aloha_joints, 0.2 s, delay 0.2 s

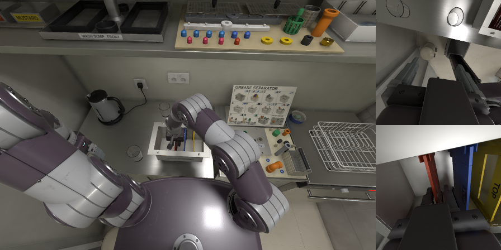R joints -38 53 23 78 1 26 38, 406 84 109, -1 1 -100, -2 -100 -1, 29. L joints 53 -3 16 127 1 40 -54, 219 400 357, 1 0 -100, 0 -100 0, 94. Torso joints 939. Base. Camera 13 4 902, 55 1 -83, 3 -100 0
[0.933, -0.045, 0.273, 2.220, 0.011, 0.693, -0.941, 1.00, -0.664, 0.924, 0.410, 1.354, 0.020, 0.455, 0.669, 0.30, 0.939, 0.000, 0.000, 0.000]

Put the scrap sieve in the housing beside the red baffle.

[0.933, -0.046, 0.273, 2.221, 0.011, 0.692, -0.942, 1.00, -0.664, 0.881, 0.405, 1.380, 0.018, 0.478, 0.671, 0.42, 0.939, 0.000, 0.000, 0.000]
